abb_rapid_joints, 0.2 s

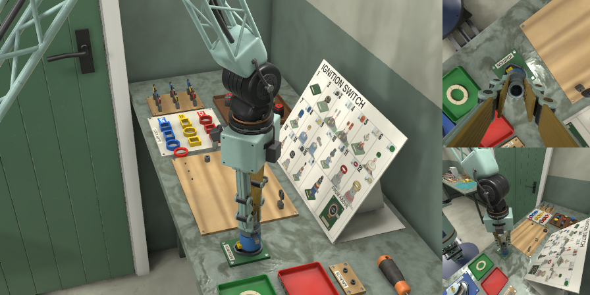R joints -23 40 114 0 26 -114, 677 270 95, 0 0 -100, 69 72 0, 29. Torso joints 162. Base. Camera 348 -676 938, 23 80 -55, 96 -28 -2
MoveAbsJ [-22.6,39.6,113.9,0.3,26.3,-113.7], vmax, fine, tool0;
g_MoveTo 28.7;
Set_torso [162.1];
Set_base [0.0,0.0,0.0];

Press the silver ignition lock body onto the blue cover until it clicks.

MoveAbsJ [-22.6,39.8,113.9,0.2,26.1,-113.6], vmax, fine, tool0;
g_MoveTo 18.3;
Set_base [-0.1,0.0,0.0];
